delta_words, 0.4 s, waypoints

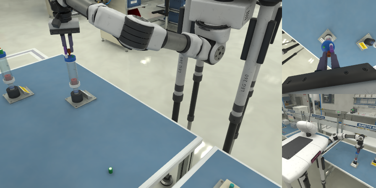R -298 387 902, 0 100 -1, -97 0 -23, 12. Base. Camera 642, 0 56 83, 100 -1 0

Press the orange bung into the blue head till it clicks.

R left 1 down 15 close 12 B500500500
